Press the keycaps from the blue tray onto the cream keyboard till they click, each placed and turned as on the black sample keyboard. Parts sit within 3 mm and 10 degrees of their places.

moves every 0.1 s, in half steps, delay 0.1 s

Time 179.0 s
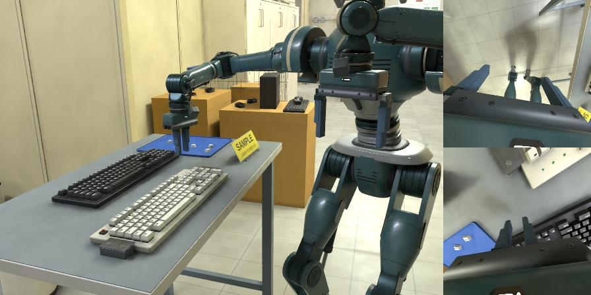C516 R465590564500600499434499425023e503528627 L559550432501600500429500570110e633506424

R467504627502528501500
R465504628502528501500
R466508626500528500500
R467510629500528500500
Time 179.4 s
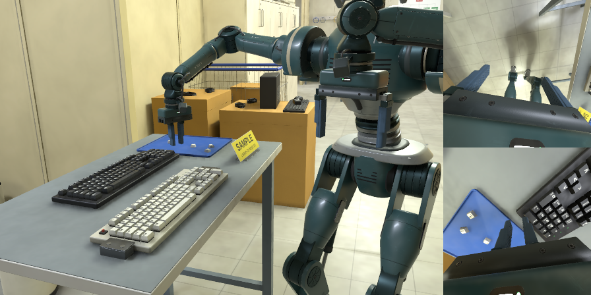C516 R458591591500600499420499440023e510505634 L559550431501600500428500570110e633506424

R467510627500526500500
R469510623502526501500
R469514617502526501500
R472514605500522500500
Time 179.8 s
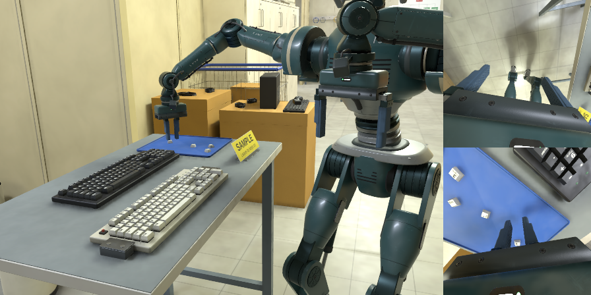C516 R451593617500600499410499457023e513499635 L559550432501600500429500570110e633506424

R479514584500518500500
R486514561502514501500
R491512537503508499500
R494508519501504498500
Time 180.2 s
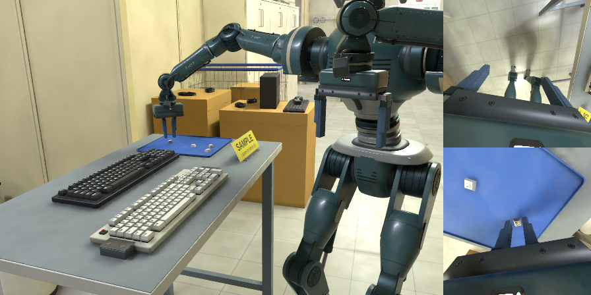C516 R446596634500600499405499469023e511504635 L559550432501600500429500570110e633506424

R497504507500502500500
hold
R500500500
hold
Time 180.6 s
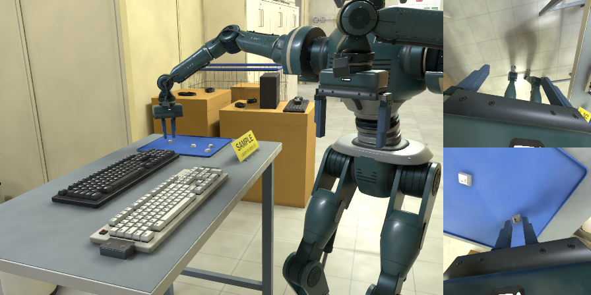C516 R446597635500600499405499470023e511505635 L559550431501600500428500570110e633506424

hold
R502510501
R503518499
R503522499
R500520500
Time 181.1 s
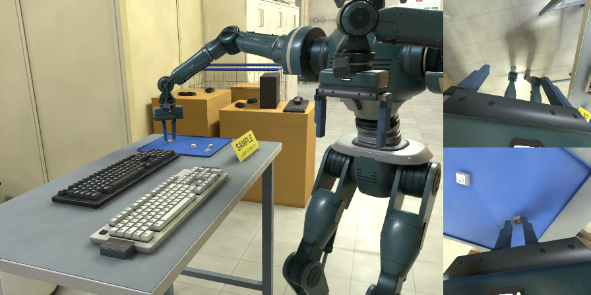C516 R446599635500600499405499470023e511505635 L559550432501600500429500570110e633506424

R500514500
R500508500
R500504500
hold
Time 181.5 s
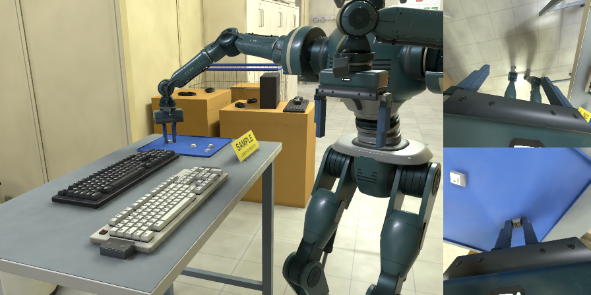C516 R446602635500600499405499470023e510507635 L559550432501600500429500570110e633506424

R500500500500500500491
hold
hold
hold
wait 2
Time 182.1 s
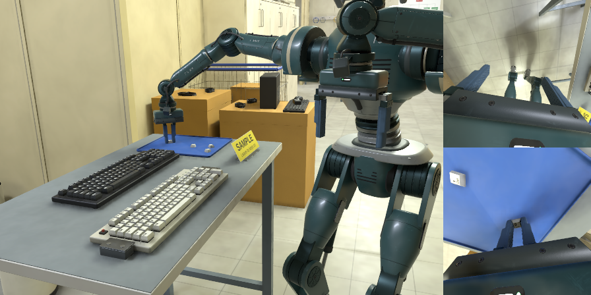C516 R446602635500600499405499470018e510507635 L559550432501600500429500570110e633506424

hold
R500500500500500500496
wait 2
R500484500
R502466496500504500500
R507458477500516500500
R513464451500532500500
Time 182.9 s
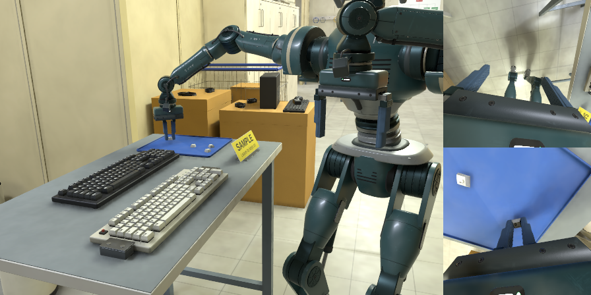C516 R447596633500600499403499474018e512503635 L559550432501600500429500570110e633506424

R524468421500550500500
R532470396500564500500
R538474380500574500500e504466491
R540478371498578499500
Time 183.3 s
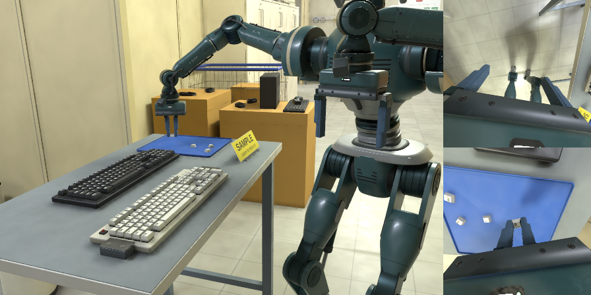C516 R453590613499600500401499516018e513495634 L559550431501600500429500570110e633506424

R542484366498582499500
R542488366498582499500
R542492366498582499500
R540494370498578499500
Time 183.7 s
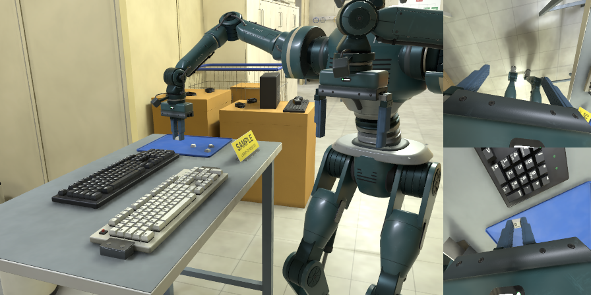C516 R461587588499600500422500562018e511493631 L559550431501600500429500570110e633505424

R533498393498566499500
R525500417498552499500
R519500432500544500500e475524477
R518500430500546500500e467470443
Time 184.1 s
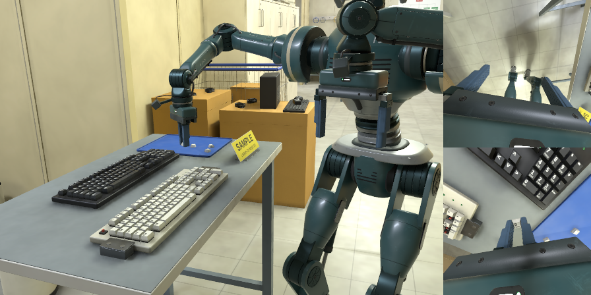C516 R468587566500600500459500591018e503503626 L559550432501600500429500570110e633506424

R526502405499558502500e458428401
R535506383497568501500
R537512379498570499500
R533516388498566499500
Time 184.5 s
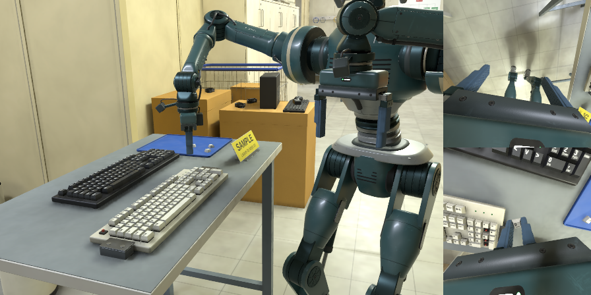C516 R475588547499600500497500600018e497493609 L559550431501600500429500570110e633506424

R526520409498554499500
R521520433497542501500e488502435
R510516459497528501500
R504512480498516499500
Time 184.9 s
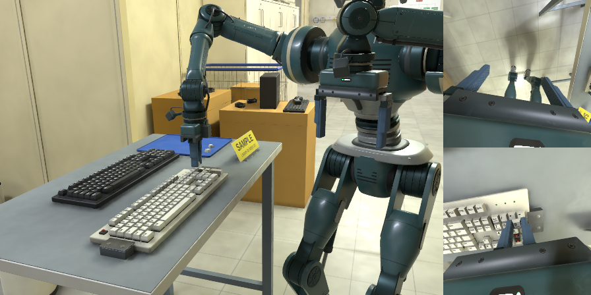C516 R480593529500600500534500594018e492490586 L559550431501600500429500570110e633506424

hold
hold
hold
hold
R500500500
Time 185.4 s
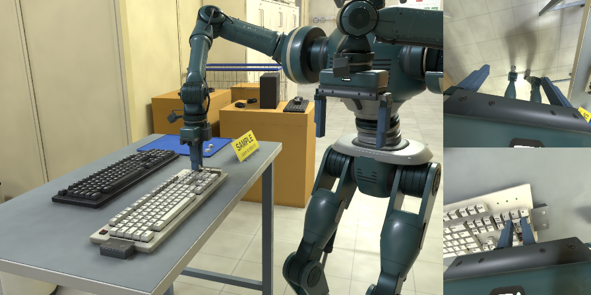C516 R480593528500600499536500593018e492490585 L559550432501600500429500570110e633506424

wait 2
R503500499
R506500496
R506504496
R503506497
R500508500
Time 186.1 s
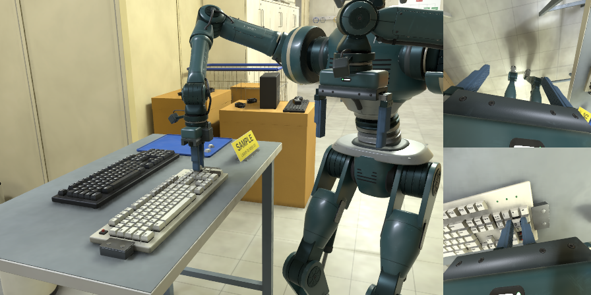C516 R481594528500600500536500593018e492490584 L559550431501600500429500570110e633506424

R500506500
hold
hold
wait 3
R500500500500500500510
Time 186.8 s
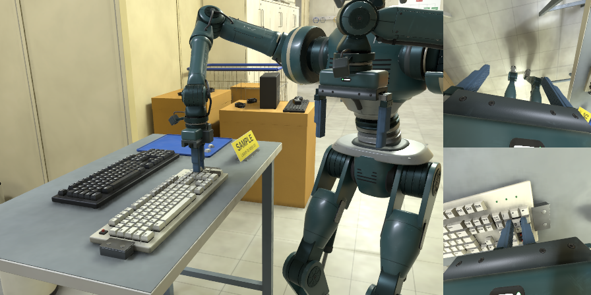C516 R482595528500600499536500593018e492490584 L559550432501600500429500570110e633506424

R500500500500500500504
hold
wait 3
R500496500
R500492500500500500479
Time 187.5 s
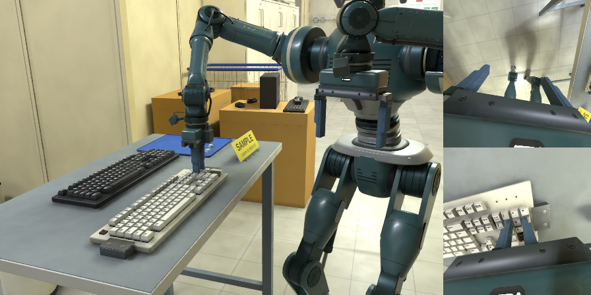C516 R482595528500600499536500593022e492490584 L559550432501600500429500570110e633506424

hold
hold
hold
hold
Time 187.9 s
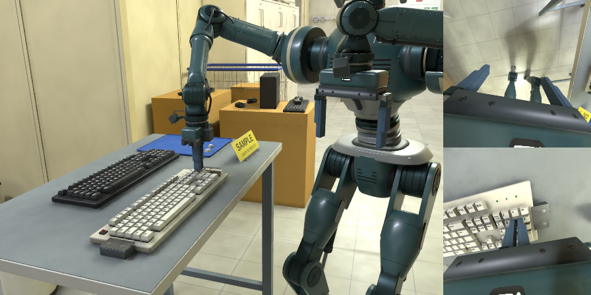C516 R482594528500600500536500593000e492490584 L559550432501600500429500570110e633506424

R500508500
R499516502
R499524502
R499530502
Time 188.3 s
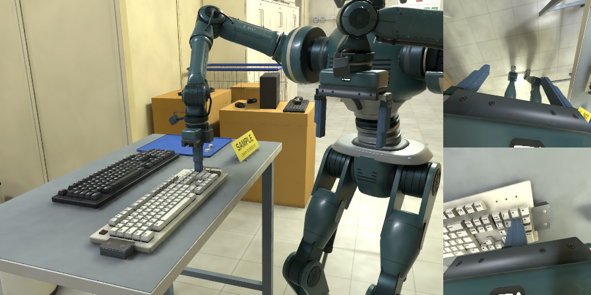C516 R482595528500600499536501593000e492490584 L559550432501600500429500570110e633505424

R499530502
hold
hold
hold
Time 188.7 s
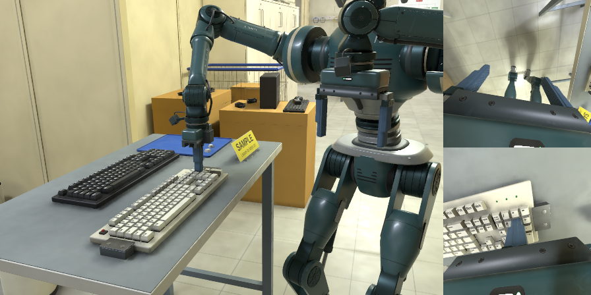C516 R482595528500600499536501593000e492491583 L560550432500600500429500570110e633506424

R499504502
R500482506500502500523
R496474526500512500500
R496474552500524500500
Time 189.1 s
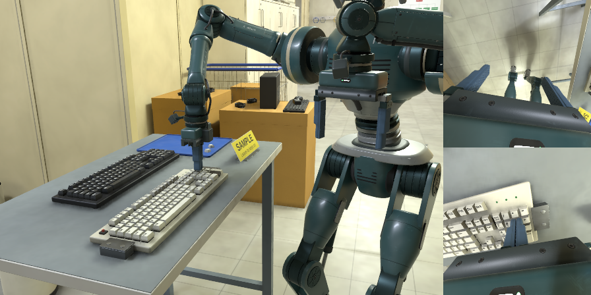C516 R481593529500600500537500593005e492490584 L559551431501600500428500570110e633506424

R491488581500536500500
R487494601500546500500e522506604
R487498616500552500500e531516619
R488500625500554500500e542518619
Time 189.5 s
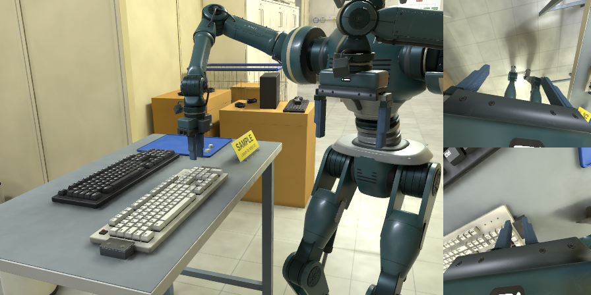C516 R479590546500600499562501578023e495488600 L559550431501600500429500570110e633506424

R489504623501556498500e547510601
R488506620501556498500e548490572
R486508624503556499500
R484506628502556501500
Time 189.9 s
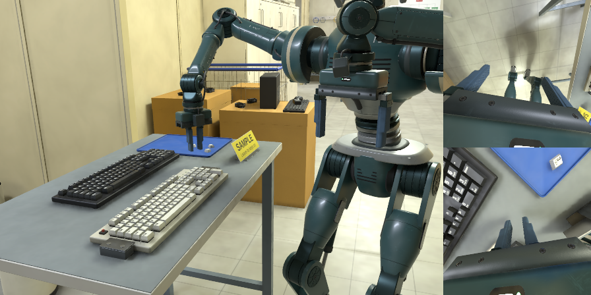C516 R476591575500600499590500544023e507488624 L559550432501600500429500570110e633506424

R484508629502558501500
R484510628502556501500
R486512619503552499500
R486512609503548499500
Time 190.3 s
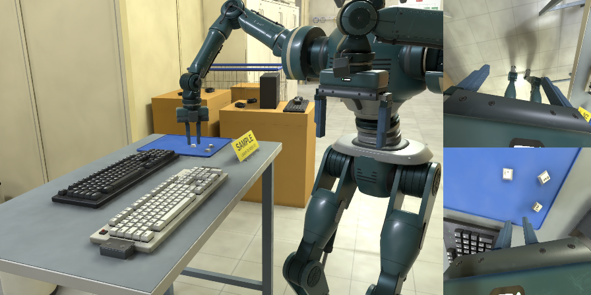C516 R472593601500600499600500504023e514482628 L559550432501600500429500570110e633506424

R490514589502540501500
R492514566502530501500
R496510542502520501500
R497506523502510501500
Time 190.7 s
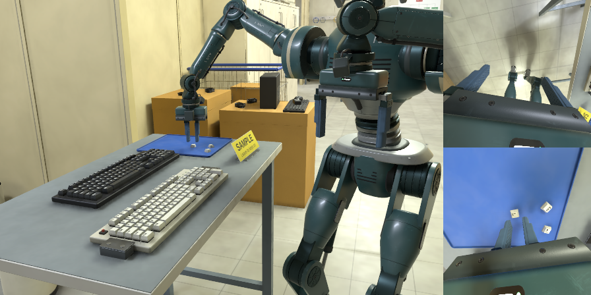C516 R470596616500600499598500481023e516483630 L559550432501600500429500570110e633505424

R498504510500504500500
hold
hold
hold
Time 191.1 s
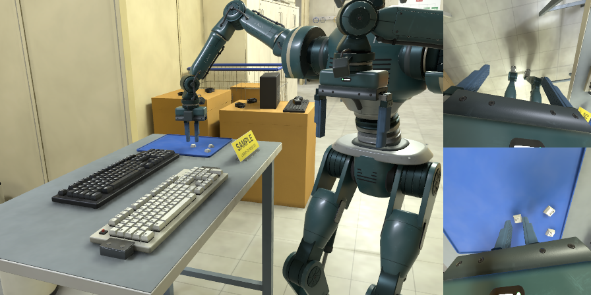C516 R470597617500600499598500479023e516484630 L559550432501600500429500570110e633505424

hold
R501510498
R503518499
R502522501
R502522501
R500516500
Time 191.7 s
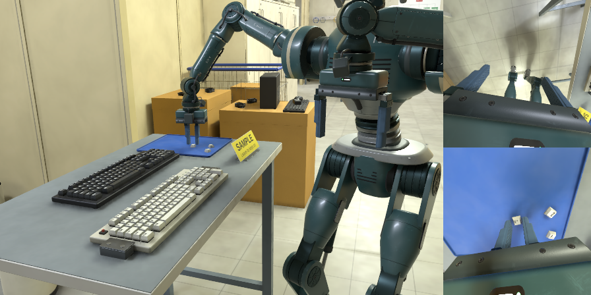C516 R470600617500600499598500479023e514486630 L559550432501600500429500570110e633505424

R500508500
R500504500
R500502500
hold
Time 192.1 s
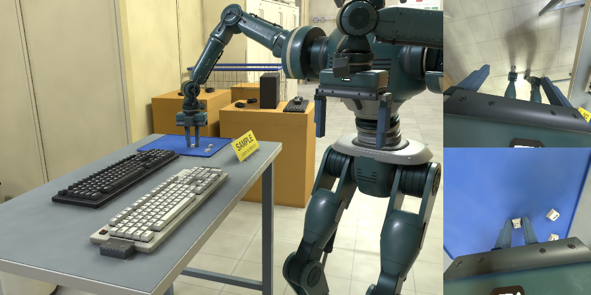C516 R470602617500600499598500479023e514487630 L559550432501600500429500570110e633505424

R500500500500500500491
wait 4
R500502500500500500496
hold
hold
R500484500
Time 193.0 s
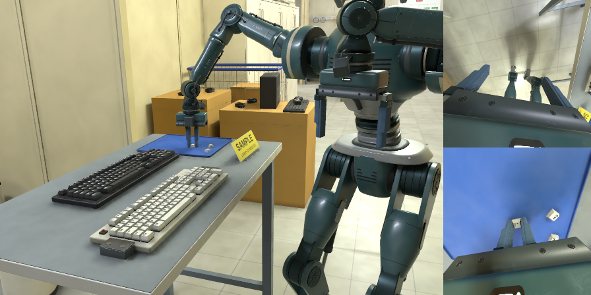C516 R470602617500600499598500479018e514487630 L559550431501600500429500570110e633505424

R502468496500498500500
R503462482500482500500
R507470462500462500500
R513476436500440500500e507490499
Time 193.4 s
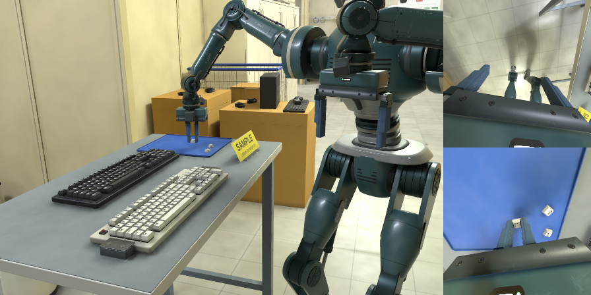C516 R471596615499600499599500488018e516483630 L559550432501600500429500570110e633505424

R518478419500424500500e503496499
R523480406500414500500
R526484400500410500500
R525488396498408499500
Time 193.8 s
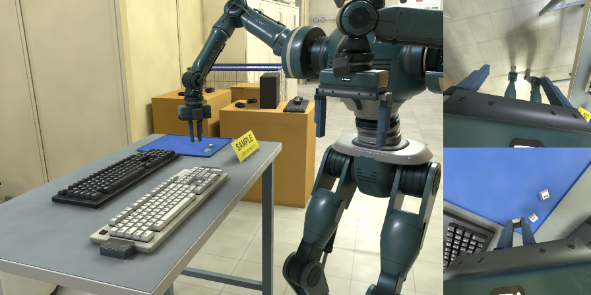C516 R475591597499600500590501543018e516481629 L559550432501600500429500570110e633505424

R523490395498408499500
R525492396498408499500
R524494400500412500500
R518496419500428500500
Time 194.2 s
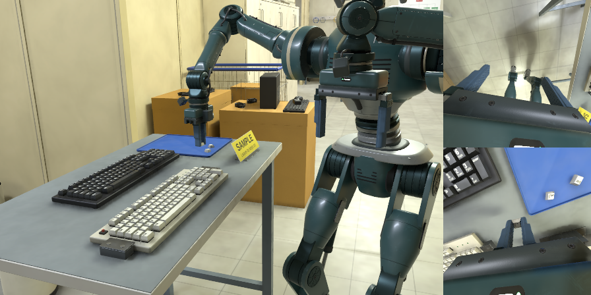C516 R481589576500600500544500590018e511487628 L559550432501600500429500570110e633505424

R515498437498444499500
R514500445498454499500
R512500449498456499500e479554494
R510498450500454500500e474510470
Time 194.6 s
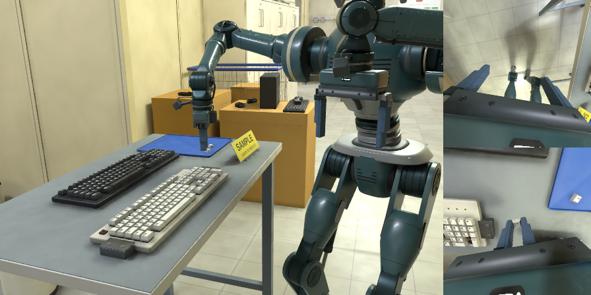C516 R484589561500600500500500600018e504503627 L559550432501600500429500570110e633506424

R511498446499452502500e469458440
R513500443497452501500e469444423
R515502437498446499500
R517502421498430499500e471458402
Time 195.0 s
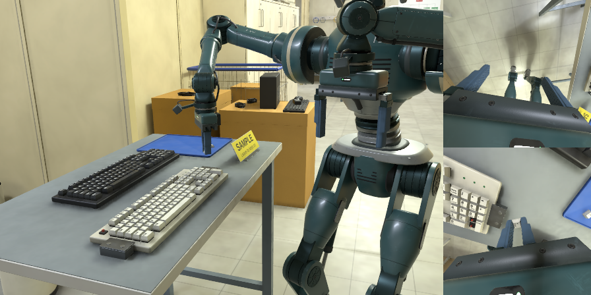C516 R487589549500600500464500593018e498494612 L559550431501600500428500570110e633506424

R522504405500416500500
R522508403499416502500
R520512415498426499500
R514514434498440499500
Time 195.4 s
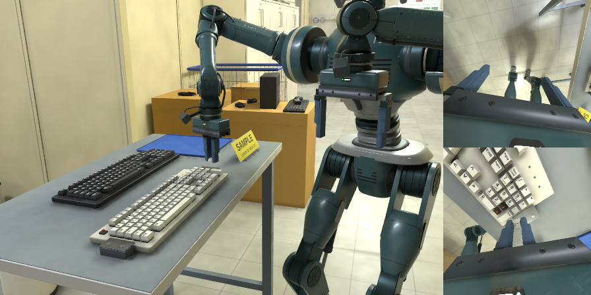C516 R492590532500600500422499562018e493489594 L559550431501600500428500570110e633506424

R508512454498456499500
R504510474497472501500
R503508488497486501500
hold
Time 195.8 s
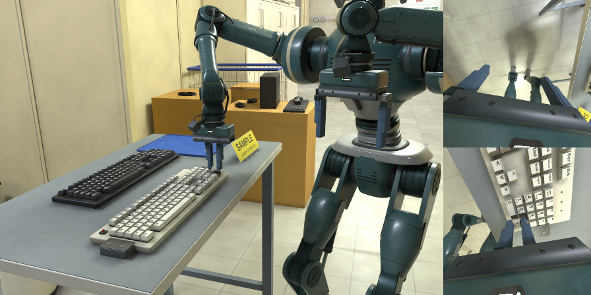C516 R494593524500600499407500538018e492491582 L559550431501600500429500570110e633506424

R501500498
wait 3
R503500499500498500500
R503502497
R503506497
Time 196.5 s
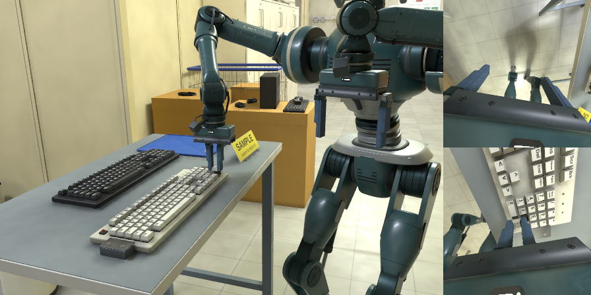C516 R494593523500600499407500537018e491491582 L559550432501600500429500570110e633506424

R503512499
R502514501
R500512500
hold
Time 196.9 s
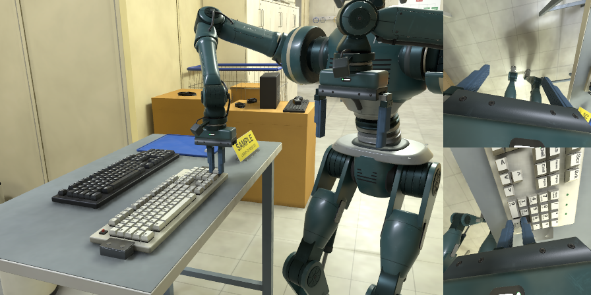C516 R495595523500600499407500536018e491492580 L559550432501600500429500570110e633506424

R500502500
hold
hold
hold
R500500500500500500510
